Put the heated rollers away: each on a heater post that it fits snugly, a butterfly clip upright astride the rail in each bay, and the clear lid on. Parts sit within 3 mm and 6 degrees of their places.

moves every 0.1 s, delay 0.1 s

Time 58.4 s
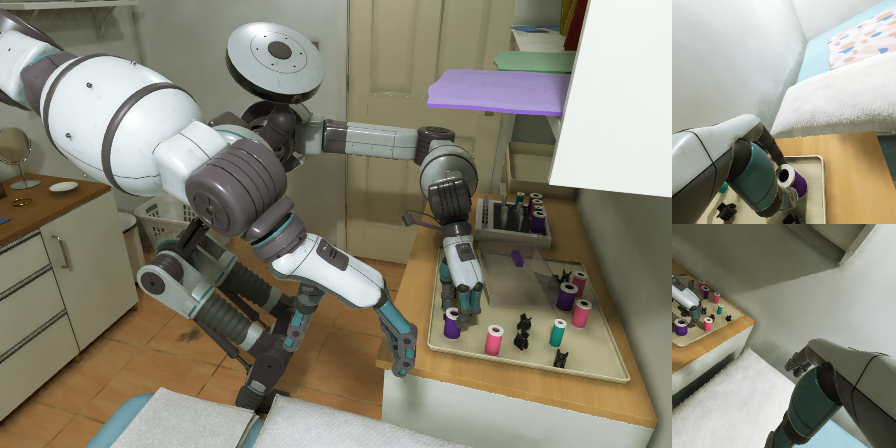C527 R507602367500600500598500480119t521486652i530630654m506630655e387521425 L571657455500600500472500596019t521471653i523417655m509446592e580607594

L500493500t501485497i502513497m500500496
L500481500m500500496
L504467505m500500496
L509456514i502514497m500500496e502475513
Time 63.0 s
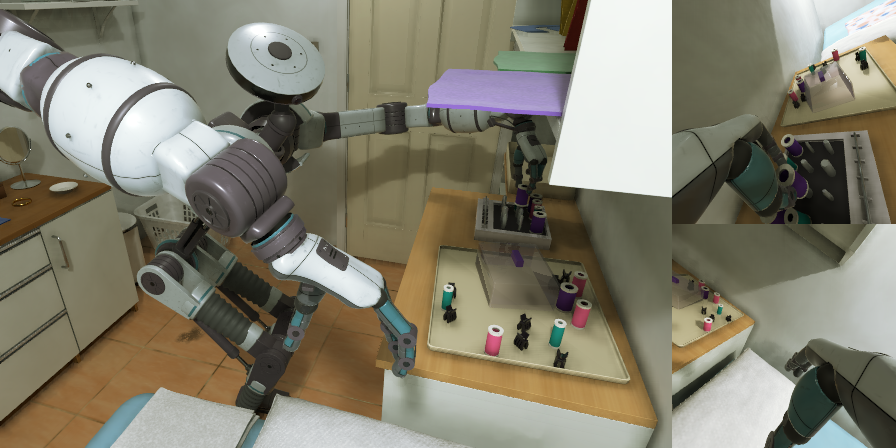C527 R507602367500600500598500480119t521486652i530630654m506630655e387521426 L657641594501600500469500595018t521469653i523417655m509444578e557606676

L500526500
L500520500t502490498i501511497e496506503
L500511500t500497499i500504499
Lt499500500i500499500
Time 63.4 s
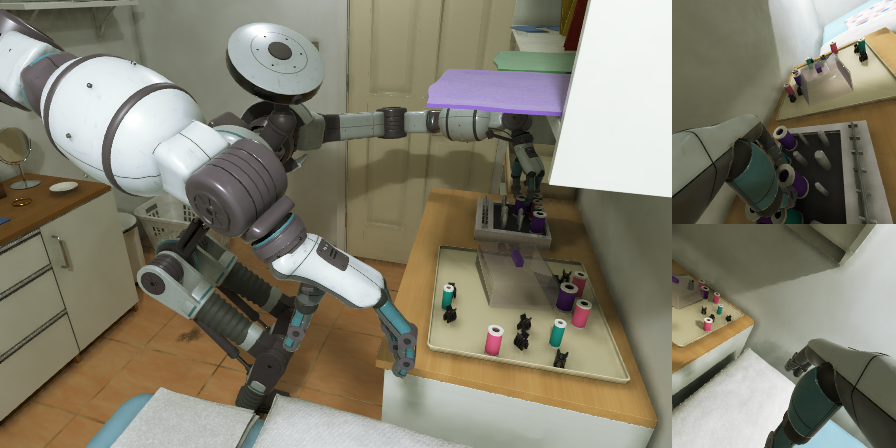C527 R507602367500600500598500480119t521486652i530630654m506630655e387521426 L657650594501600500469500595019t522470653i523417655m509444578e556609676

L500501500t499500500
Lt500501500i500499500
Li500499500
Lt500503500i500497500
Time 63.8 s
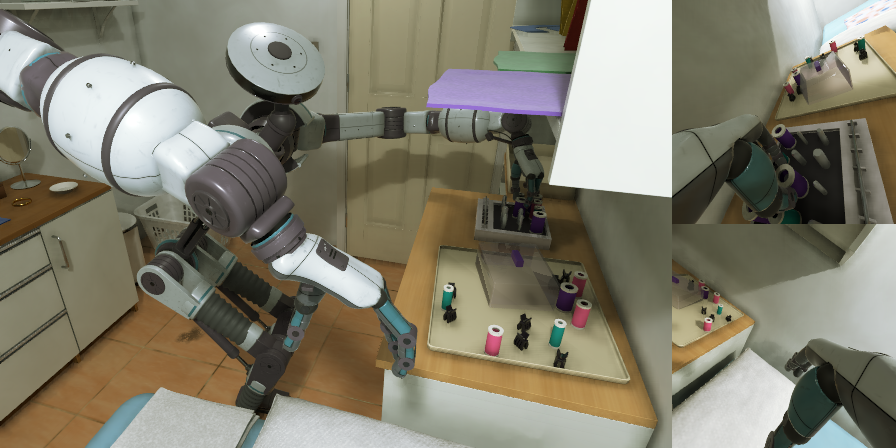C527 R507602367500600500598500480119t521486652i530630654m506630655e387521425 L657651594501600500469500595022t521472653i523415655m509444578e557609676

Lt500505500i499493500m500501504
Lt500503500i499495500m500502509
Lt500501500m500502509
L500499499t500499500i500501500m500501508
